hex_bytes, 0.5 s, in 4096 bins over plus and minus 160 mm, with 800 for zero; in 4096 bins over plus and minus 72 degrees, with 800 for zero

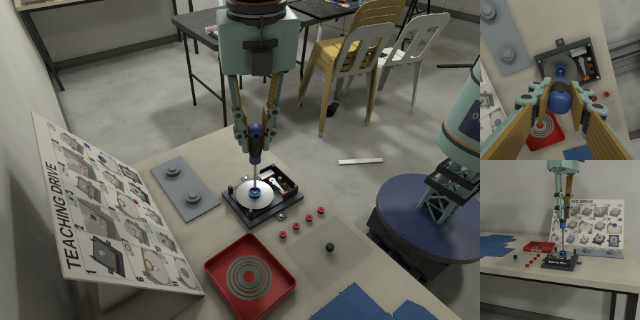R 22 371 465, 0 100 0, 99 0 12, 30. Base. Camera 1360, -2 68 73, 100 3 0

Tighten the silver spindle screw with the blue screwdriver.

7F680B838800801538E0A800800800
